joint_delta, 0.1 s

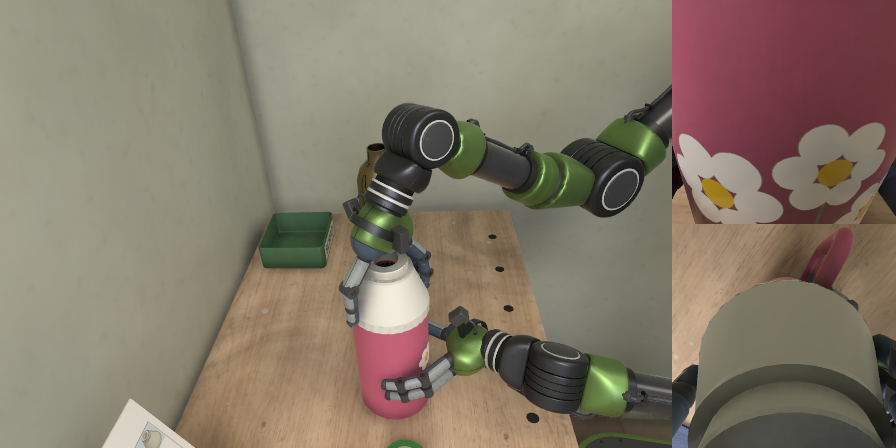R joints -37 52 70 9 -83 167, 632 211 209, 0 0 -100, -63 -78 0, 108, tips 0 -61 145, 12 64 147, -12 64 147. L joints 3 -9 109 65 -39 32, 629 207 79, 97 16 -18, 16 -99 0, 104, tips 0 59 145, 12 -62 146, -12 -62 146. Torso joints 618. Camera 507 735 686, 28 -79 -54, -96 -26 -11

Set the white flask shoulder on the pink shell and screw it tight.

R501502497507499490485t500512502i500490502m500490502 L498502498497506504485t500456496i500539500m500540500
